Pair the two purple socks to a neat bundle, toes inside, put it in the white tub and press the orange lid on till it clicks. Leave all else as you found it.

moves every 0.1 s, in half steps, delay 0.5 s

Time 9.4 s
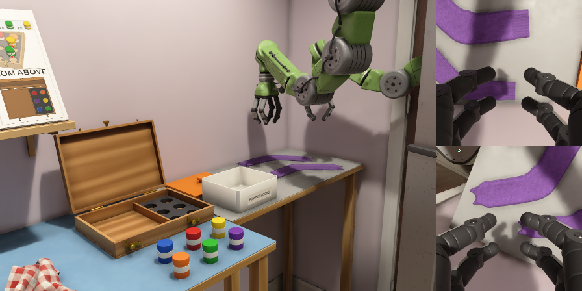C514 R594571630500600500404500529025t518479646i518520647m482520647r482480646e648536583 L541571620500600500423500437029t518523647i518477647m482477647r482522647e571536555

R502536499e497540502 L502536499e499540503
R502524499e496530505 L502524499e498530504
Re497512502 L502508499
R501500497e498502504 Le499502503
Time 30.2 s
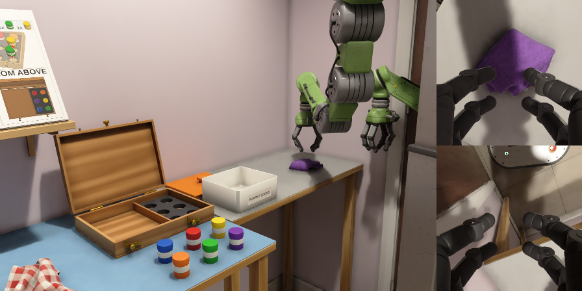C514 R641594598500600500406500467029t518478647i518522646m482523646r482478646e689559544 L582600627500600500401500514028t518522647i518478647m482478647r482523647e586558553

L488498495500538500500t500511500i500489500m500489500r500511500
L482498492500564500500t500516500i500484500m500484500r500515500
L477498493502582499500t500517500i500482500m500482500r500517500
L474498492502592499500t500517500i500482500m500482500r500518500
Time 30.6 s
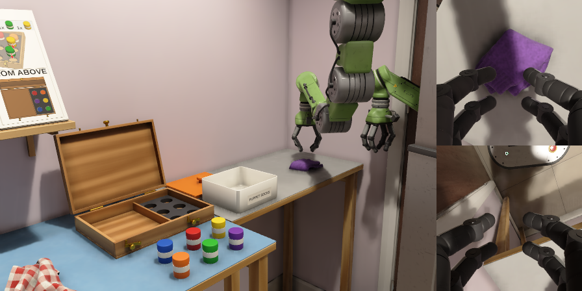C514 R641594598500600500406500467029t518478647i518522646m482523646r482478646e689559545 L582600627500600500401500515028t518522647i518478646m482478647r482522647e586558553

L474498492501590502500t500517500i500482500m500482500r500519500
L480498491501574502500t500515500i500484500m500484500r500517500
L487496494500552500500
L493498497500526500500
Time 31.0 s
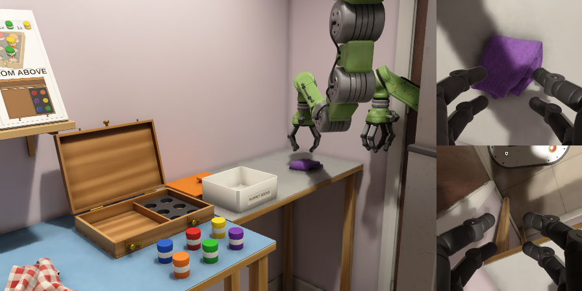C514 R641594598500600500406500467029t518478647i518522646m482523646r482478646e689559544 L579600626500600500412500548054t518535647i518466647m482466647r482534647e585557552

hold
L499500498500502500500
hold
hold
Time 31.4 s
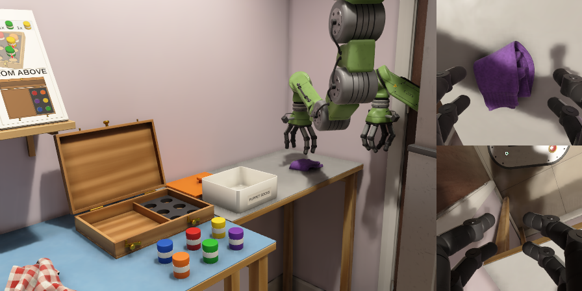C514 R641594598500600500406500467029t518478647i518522646m482523646r482478646e689559544 L574599625500600500453500588096t518556647i518444647m482444647r482556647e584555551

L514512501
L527526503
L533542504
L531554505
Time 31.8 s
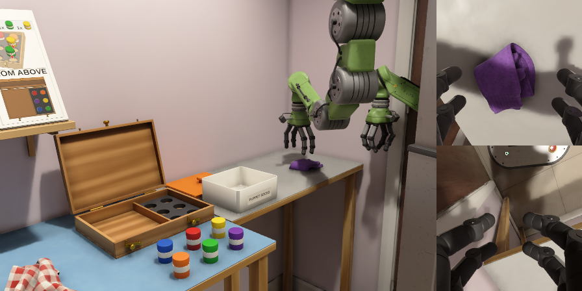C514 R641594598500600500406500467029t518478647i518522646m482523646r482478646e689559545 L574599625500600500460500592101t518558647i518442647m482442647r482559647e583555550

L520558502
L509554499
L501542497
L499528498
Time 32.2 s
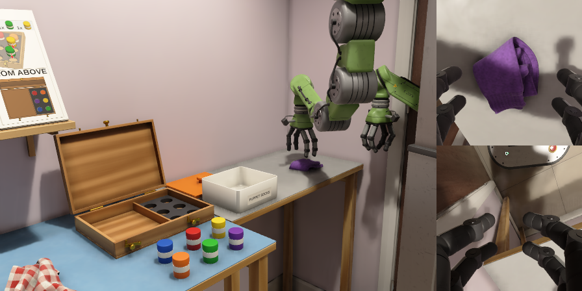C514 R641594598500600500406500467029t518478647i518522646m482523646r482478646e689559544 L577603625500600500460500592101t518559647i518442647m482442647r482559647e584556551

L499514498
hold
hold
hold
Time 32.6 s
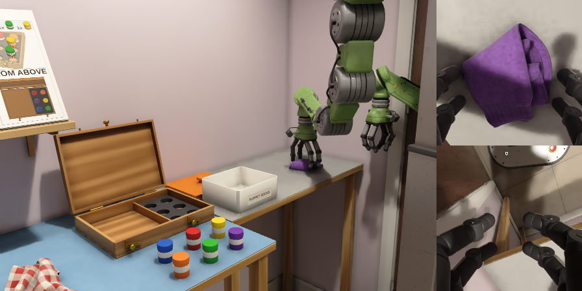C514 R641594598500600500406500467029t518478647i518522646m482523646r482478646e689559545 L581615626500600499460501592101t518559647i518442647m482442647r482559647e586559550

hold
L498500497
hold
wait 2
Lt500494500i500505500m500504500r500495500
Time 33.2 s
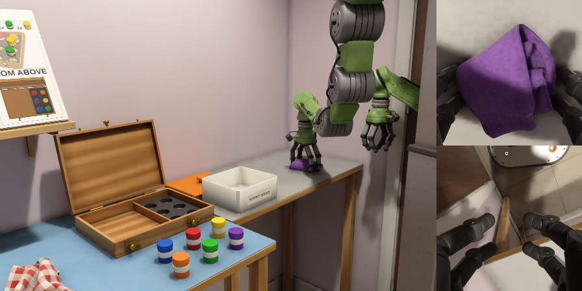C514 R641594598500600500406500467029t518478647i518522646m482523646r482478646e689559544 L581618626500600500460500592101t518559647i518442647m482442647r482559647e586560549

Lt500488500i500510500m500510500r500490500
Lt500489500i500511500m500511500r500489500
Li500511500m500510500r500489500
Lt500496500i500512500m500511500r500488500
Lt500497500i500512500m500511500r500488500
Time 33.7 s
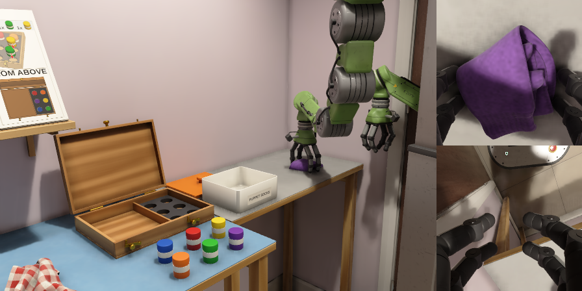C514 R641594598500600500406500467029t518478647i518522646m482523646r482478646e689559545 L580618626500600500460500592101t518558647i518442647m482442647r482559647e585560549

Lt500495500i500512500m500511500r500488500
Lt500493500i500512500m500512500r500488500
Lt500492500i500512500m500512500r500488500
Lt500489500i500511500m500512500r500488500
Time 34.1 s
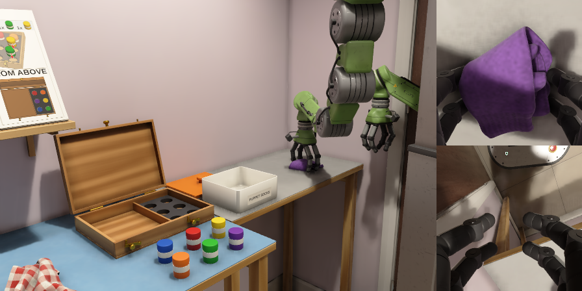C514 R641594598500600500406500467029t518478647i518522646m482523646r482478646e689559545 L580618626500600500460500592076t518547647i518454647m482454647r482548647e585560549

Lt500488500i500506500m500506500r500489500
Lt500487500i500504500m500505500r500495500
Lt500494500r500496500
Lt500498499i500502499m500503499
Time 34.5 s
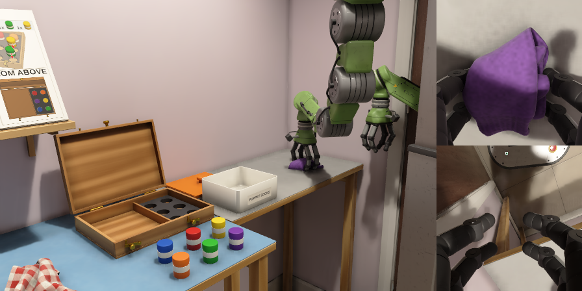C514 R641594598500600500406500467029t518478647i518522646m482523646r482478646e689559545 L580618626500600500460500592056t518540647i518468647m482467647r482535647e585560549

Lt500496498i500507498m500507498r500493498
Lt500496499r500494499
hold
hold
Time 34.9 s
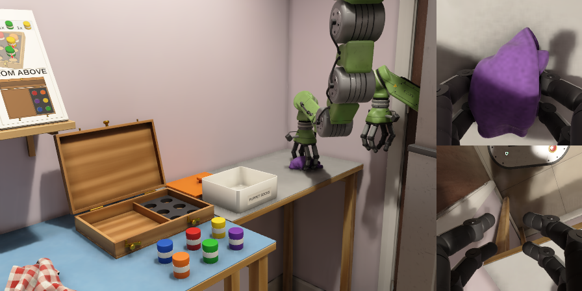C514 R641594598500600500406500467029t518478647i518522646m482523646r482478646e689559545 L580618626500600500460500592035t518527647i518475647m482475647r482526647e585560549

Lt500498500i500502500r500498500
Lt500499500i500501500m500501500
Lr500499500
Li500500501m500500501
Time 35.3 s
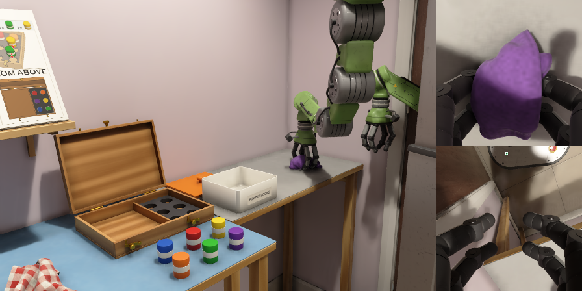C514 R641594598500600500406500467029t518478647i518522646m482523646r482478646e689559545 L580618626500600500460500592027t518523646i518481645m482481646r482521646e585560549

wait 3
R499494498 L499494498
R499482498e498482501 L499482498e500482500
R501466497e500466500 L499466498e500466500
R501452497e498454501 L502452499e500456500
R501446497e498450501 L501446497e500454500
R501446497e498448501 L501444497r500500501e500452500
R502452499e498452501 L499452498e500454500
